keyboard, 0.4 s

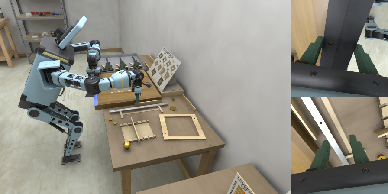R -32 786 1177, 0 100 1, 6 1 -100, 40. L -428 806 1494, 0 100 0, -100 0 -6, 63. Base. Camera 1712, 2 54 84, 100 -4 0

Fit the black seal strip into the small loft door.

L> x10 B -35 -57 7.3
